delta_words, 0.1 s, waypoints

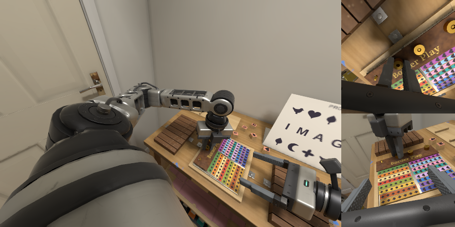R 251 349 174, -65 34 68, 72 0 69, 110. L 149 387 279, 0 100 0, 100 0 0, 18. Base. Head 57 38. Camera 434, 0 62 79, 100 0 0

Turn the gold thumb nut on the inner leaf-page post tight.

R right 0 tipaway 0 L down 1 cw 51 close 6 B500500500 E498500
